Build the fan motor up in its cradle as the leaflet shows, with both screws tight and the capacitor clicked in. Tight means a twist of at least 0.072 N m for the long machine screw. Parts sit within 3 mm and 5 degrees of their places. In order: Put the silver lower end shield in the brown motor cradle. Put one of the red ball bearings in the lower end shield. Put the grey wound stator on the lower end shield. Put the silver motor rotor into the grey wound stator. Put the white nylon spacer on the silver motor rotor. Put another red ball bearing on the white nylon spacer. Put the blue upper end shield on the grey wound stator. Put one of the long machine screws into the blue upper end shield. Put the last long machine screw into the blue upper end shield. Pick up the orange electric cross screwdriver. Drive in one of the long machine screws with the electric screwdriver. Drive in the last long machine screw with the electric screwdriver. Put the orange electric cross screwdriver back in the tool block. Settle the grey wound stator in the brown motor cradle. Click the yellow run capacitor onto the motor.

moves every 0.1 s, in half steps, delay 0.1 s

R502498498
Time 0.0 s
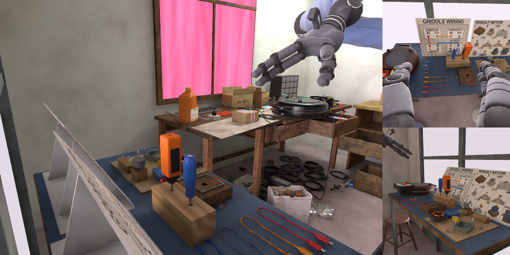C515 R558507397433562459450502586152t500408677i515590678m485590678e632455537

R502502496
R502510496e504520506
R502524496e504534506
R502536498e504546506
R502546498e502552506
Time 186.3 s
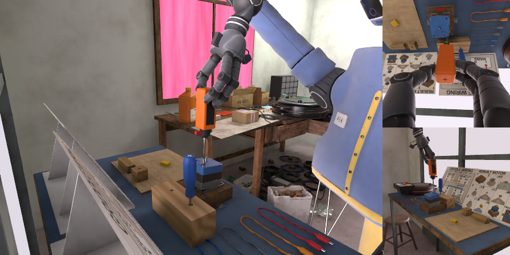C515 R510519407461589479548501412036t500469676i515527678m485528678e550423531

R504494498500500500500
hold
R504492498500500500500
hold
R502492498500498500500
hold
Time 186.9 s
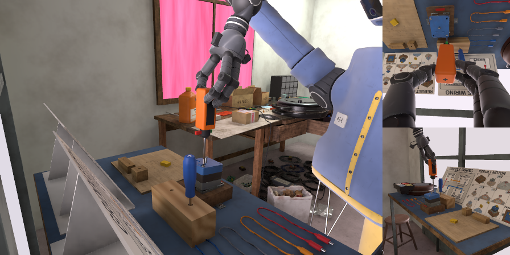C515 R510519407461590479549501413036t500469676i515527678m485528678e550424531

R504492500
R504492500
R504490498
R504490498
R502492498
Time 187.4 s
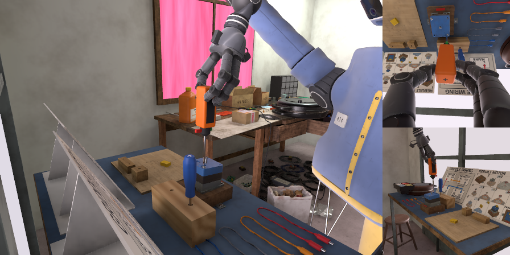C515 R510518407461590478550500413036t500469676i515527678m485528678e550423532

hold
hold
hold
R502474496e510494508
R494456492e516488507
R467456478500496500500e500498496
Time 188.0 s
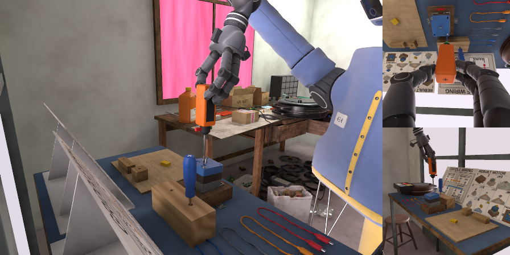C515 R510515407461590478550500413036t500469676i515527678m485528678e552423532

R440470463500492500500e481508483
R422498454500492500500e463518470
R422522452500494500500e454526466
R438544461498496502500e453532470
R459554470498496502500e459534482
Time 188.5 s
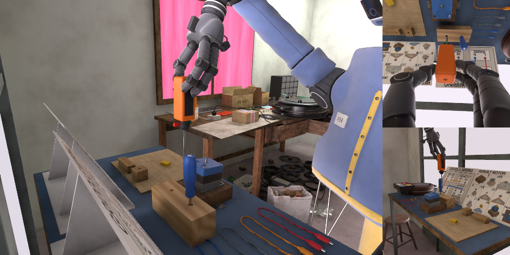C515 R494512398464590476555500416036t500469676i515527678m485528678e546425524

R479554483e464532490
R492550494e472528497
R500540496e480522503
R502526498e486518503
R504510498e492510504
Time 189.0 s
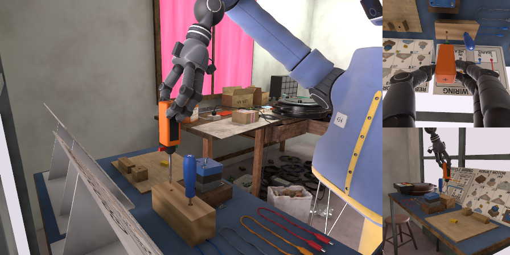C515 R487527394464590474556499417036t500469676i515527678m485528678e537431520

Re496506504
hold
hold
hold
R502496498500498500500
hold
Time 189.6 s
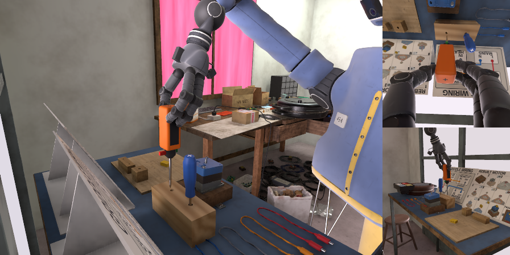C515 R487528394464590474556499417036t500469676i515527678m485528678e537432520

hold
hold
R508502502
R510510506502502502500
R508512504
R504512500
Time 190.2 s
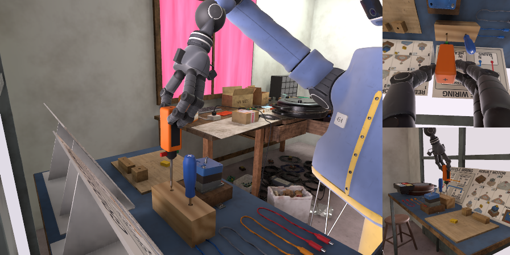C515 R488530395464590475557500418036t500469676i515527678m485528678e537433521

R502518498
R502524498
R504530498e486516499
R504538498e484518499
R502540498e482522499
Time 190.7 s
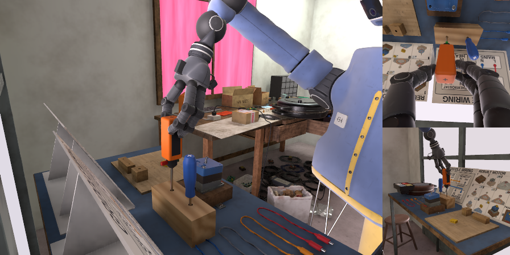C515 R488536395463590475556500417036t500469676i515527678m485528678e534435520

R502540500e482522499
R502530500e486518501
R504518498500500500500e488514501
R504506498e494510502
Re498504502
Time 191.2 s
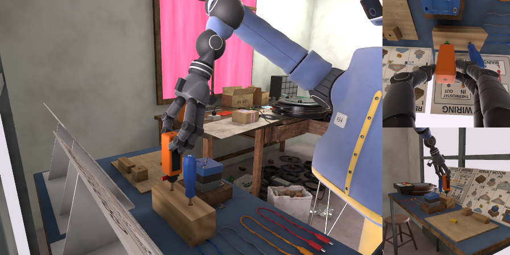C515 R488547395463590475556500417036t500469676i515527678m485528678e530440520

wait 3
R502498498t500512497i500492498m500491498
Rt500499500i500499500m500499500
Rt500498500i500501500m500501500
Rt500498500i500503500m500503500
R502498498t500497500i500504500m500504500
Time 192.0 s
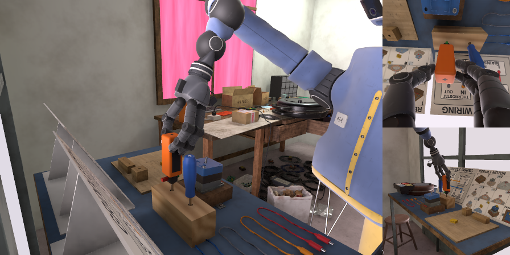C515 R488547395463590475556500417040t500466677i515529679m485529679e530440519

Rt500493500i500510500m500509500
Rt500491500i500511500m500510500
Rt500494500
Ri500504500
hold
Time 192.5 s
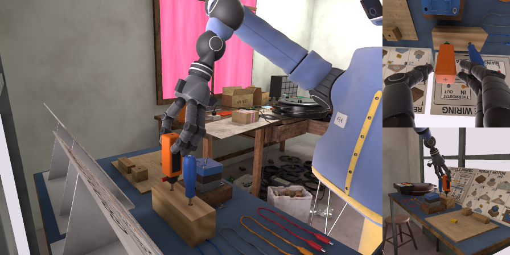C515 R488547395463590475556500417060t500458677i515540679m485540679e530440519

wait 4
R504488498
R506470500
R506454500
R508448502
R508446502e524478511
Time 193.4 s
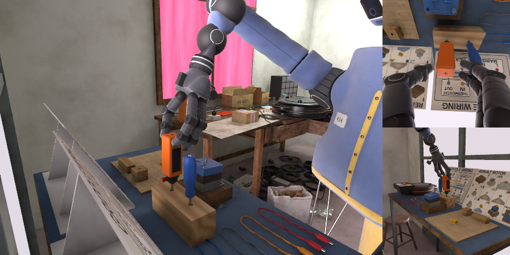C515 R489543395463590475556500417060t500458677i515541679m485541679e532438521

R506446500e524476509
R506456500
R506468500
R504480500
R502490498
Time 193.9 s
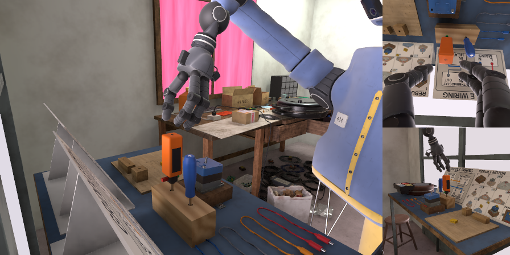C515 R490530396463590475557500417060t500458677i515541679m485541679e537432523

hold
hold
hold
R517504515502500498500t500496500i500504500m500504500
R533512532502502494500t500488500i500512500m500512500
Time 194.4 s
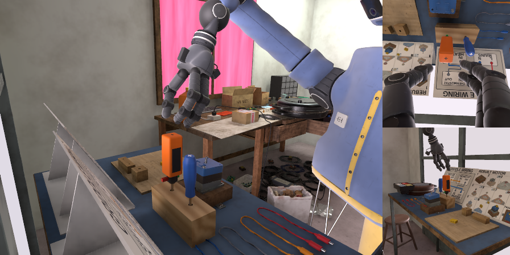C515 R490529396463590475556500417060t500458677i515541679m485541679e538432522

R548518546504502492500t500485500i500515500m500515500e512504539
R558524553506500490500i500512499e514504541
R560530555509500488500m500506499e510508539
R556538551509502486500e503514532
R544548542511502484500e493518518
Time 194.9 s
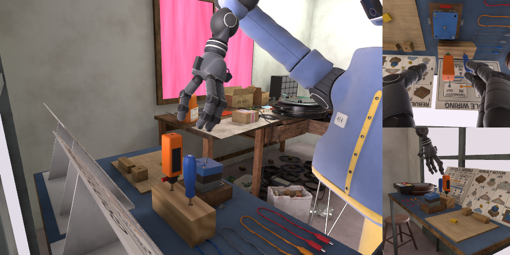C515 R501534408469592478556499417089t500443677i515555678m485555679e541432532

R535556532513500485500e482520501
R523560519513500483500e472524489
R516560511513500483500e469524479
R508560504513500485500e465526472
R504554500511500486500e467526470
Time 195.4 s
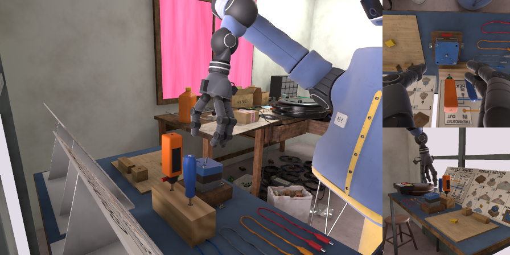C515 R511551418484598489555499417091t500443677i515557678m485556678e537437531

R502542498509500488500e473522477
R502528498506500492500e481516485
R502512498e488510493
Re496504502
hold
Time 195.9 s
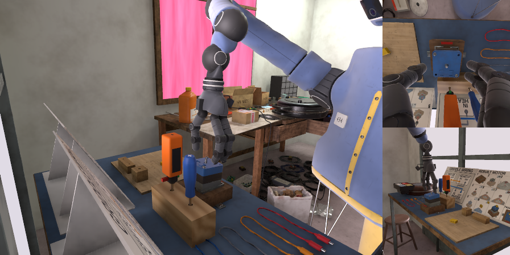C515 R512561418493600495555500417091t500443677i515557678m485556678e531442525

hold
hold
R498512498
R496528496498498500500
R496536496
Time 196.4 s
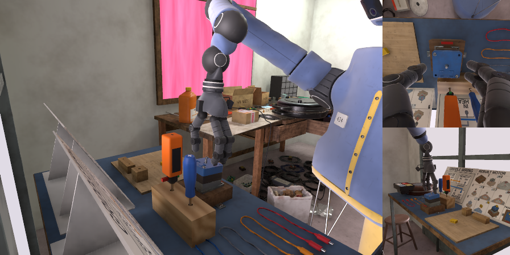C515 R511562418492600495555500417091t500443677i515557678m485556678e530442524

R498536498500498500500
R500534496
R502532494e486518495
R500528496
R500520498
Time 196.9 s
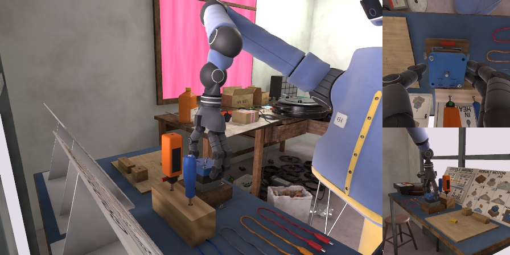C515 R510573417493600494556499417091t500443677i515557678m485556678e525448523

R500510498
hold
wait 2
Rt500505500i500495500m500495500
hold
Ri500495500m500495500
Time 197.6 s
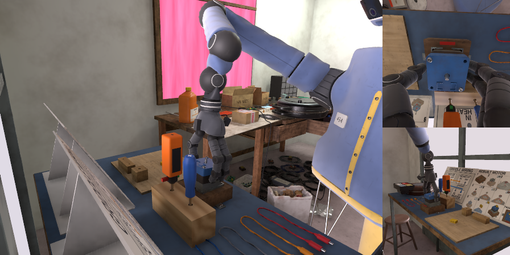C515 R510575417493600494556499417090t500443677i515556678m485556678e524450522

Rt500504500i500495500m500495500
Rt500505500i500495500m500495500
Ri500495500m500495500
Rt500505500i500495500m500500501
Rt500501500i500499500m500499500
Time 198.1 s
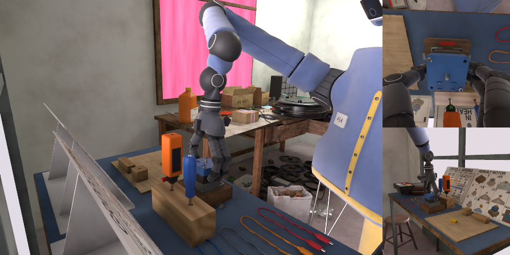C515 R510575417493600494556499417076t500451677i515549678m485549678e524450522

R502498500t500509499i500493500m500492500
Rt500518497i500486499m500485498
Rt500524495i500481497m500480497
hold
Rt500524495i500480497m500479497
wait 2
R502494498500498500500
R504492500
R506490500502498502500
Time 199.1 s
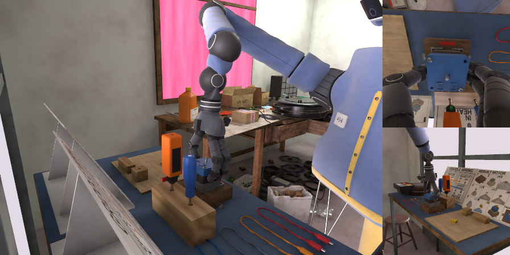C515 R510575417493600494557499418072t500453676i515548678m485548678e524450523

R508490502
R508490502
R508490502
hold
R504494500502498498500
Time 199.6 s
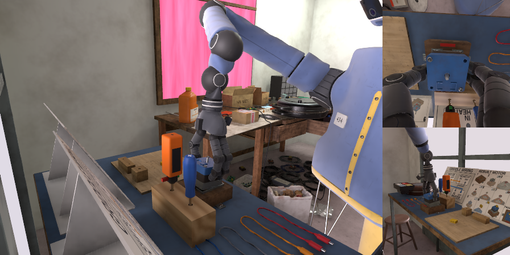C515 R511575418492600494557500418072t500453676i515548678m485548678e525449523

R504496500502498496500
hold
R504496498504500498500
R504496498504500496500
hold
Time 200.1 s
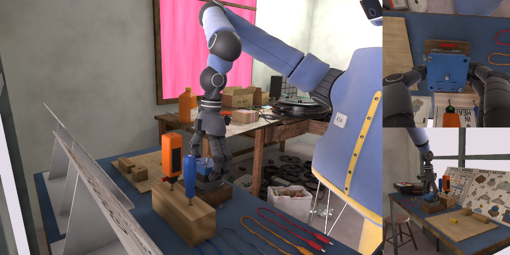C515 R511575418494600495557500418072t500453676i515547678m485548678e524450522

R504498500502498498500
R504498500504498496500
R504498498
R502500498
R502500498504500496500
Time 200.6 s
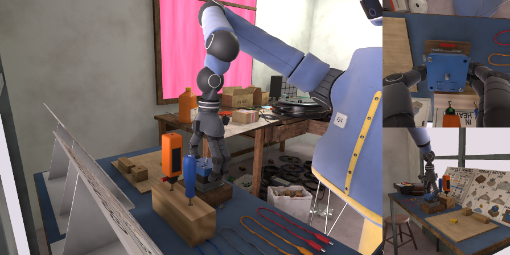C515 R510576417496600497557500418072t500453676i515547678m485548678e523450520

hold
R504500498502498498500
R504500500502498498500
R504500500
R504500498502500498500
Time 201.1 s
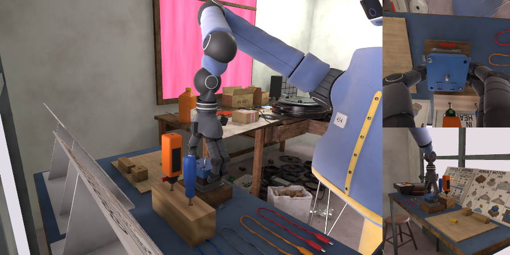C515 R510576417499600499557499418072t500453676i515547678m485548678e523450519

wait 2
R504498500t500518497i500485498m500485498
Rt500506500i500495500m500495500
Rt500499500i500501500m500501500
Rt500498500i500502500m500502500
R504498500t500497500i500503500m500503500
R504494498t500496500i500504500m500504500
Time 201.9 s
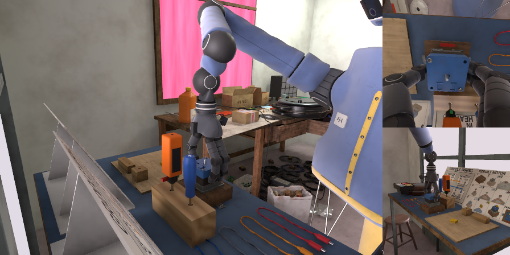C515 R510576417500600499557500418077t500451677i515550678m485550678e522450518

R502482498t500493500i500506500m500506500e506488500
R502466498i500504500m500503500
R502456498i500502500
R502452498t500499500
R502452498
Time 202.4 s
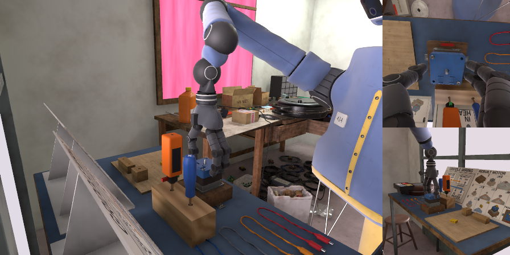C515 R510569417500600499557500418088t500444677i515555678m485555678e525446519

R502456498
R502466498e516480501
R502476498e512486499
hold
R502494498
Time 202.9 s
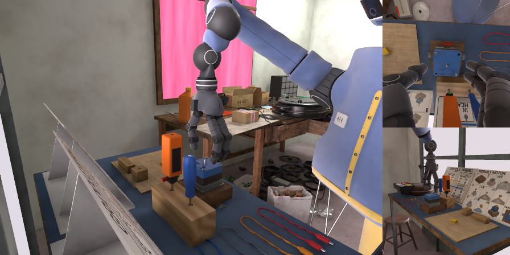C515 R510560417500600499557500418088t500444677i515555678m485555678e529441520

hold
hold
hold
R495486512500494508500t500508500i500492500m500492500
R485476529497490516500t500512500i500488500m500488500
R471474555495484526500t500512500i500488500m500488500
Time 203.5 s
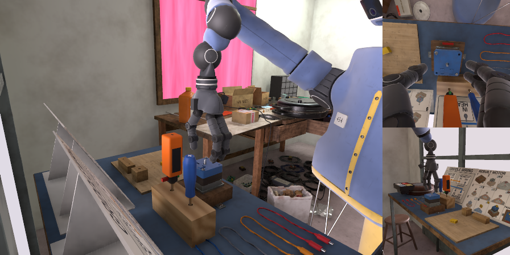C515 R509559418498600499559501419085t500445677i515553678m485553678e531440521

R456478576494476536500t500512500i500488500m500488500
R450480588496472536500t500503500i500498500m500498500e549506608
R446484590501470530500t500506499i500495499m500495499e547516606
R442490589505470518500t500503500i500496500m500496500e539528598
R442498589510472506500t500505500i500495500m500495500e530534583
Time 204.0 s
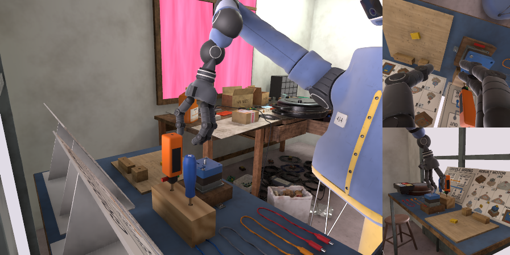C515 R497554439471595492573516434058t500459677i515540678m485540678e543440546

R438502589513472489500i500495500m500495500e517530557
R438510587517472475500t500508498i500494499m500494499e501524526
R442524581518474467500t500501500i500498500m500498500e482518495
R449536572516478467500t500507499i500495499m500495499
R466548546511484476500t500498501i500501500m500501500
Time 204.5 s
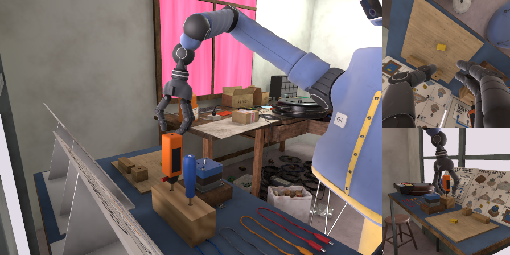C515 R481557464487599496590510458043t500467676i515533678m485533678e546447558

R483560523507492486500
R496562508t500496501i500502501
R500558502e478528497
R504556498e480526497
R502550496e482528501
